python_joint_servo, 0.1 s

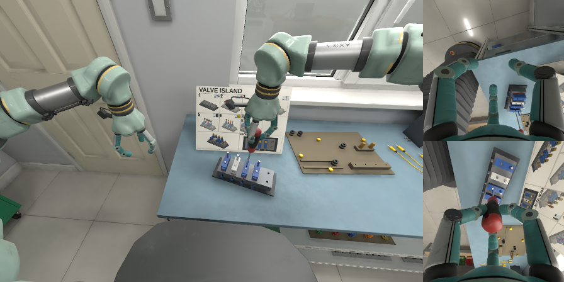R joints 113 25 -109 97 -98 93 -115, 498 -100 1023, -1 1 -100, 89 -45 -1, 25, tips 0 -22 146, 17 9 145, -19 9 146. L joints 88 54 -80 111 -130 122 32, 458 278 980, 0 1 -100, 96 27 0, 62, tips 0 39 147, 34 -19 146, -34 -20 146. Torso joints 358. Base. Head 5 46. Camera 107 8 1393, 69 6 -72, 8 -100 0
right.servo_j([1.970, 0.436, -1.908, 1.696, -1.706, 1.631, -2.002])
right.gripper.move(0.025)
right.move_thumb(0.000, -0.022, 0.146)
right.move_index(0.017, 0.009, 0.145)
right.move_middle(-0.019, 0.009, 0.146)
left.servo_j([1.540, 0.935, -1.404, 1.945, -2.272, 2.123, 0.550])
left.gripper.move(0.062)
left.move_thumb(0.000, 0.039, 0.147)
left.move_index(0.034, -0.019, 0.146)
left.move_middle(-0.034, -0.020, 0.146)
torso.move(0.358)
base.move(0.000, 0.000, 0.000)
head.move(0.082, 0.798)

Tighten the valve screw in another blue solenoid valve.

right.servo_j([1.972, 0.433, -1.912, 1.692, -1.701, 1.632, -2.096])
right.gripper.move(0.010)
right.move_thumb(-0.002, 0.000, 0.135)
right.move_index(0.005, -0.001, 0.138)
right.move_middle(0.002, -0.012, 0.130)
